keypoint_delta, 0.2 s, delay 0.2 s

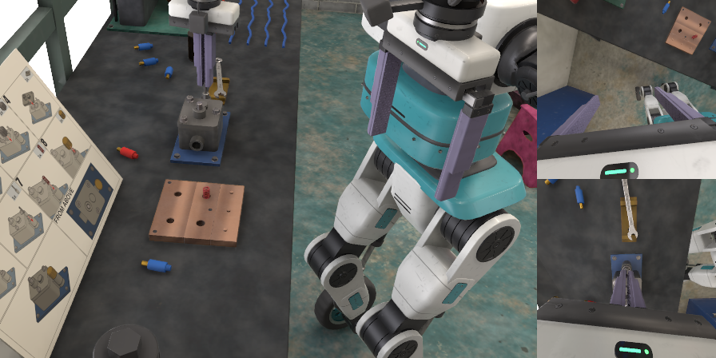R -97 621 1083, 0 100 0, 97 0 -23, 5. L 197 422 577, 0 100 0, -44 0 90, 128. Base. Camera 727, 4 63 78, 100 -6 0

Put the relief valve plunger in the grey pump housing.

R500522500504500499496500501 L500500500 B500500500
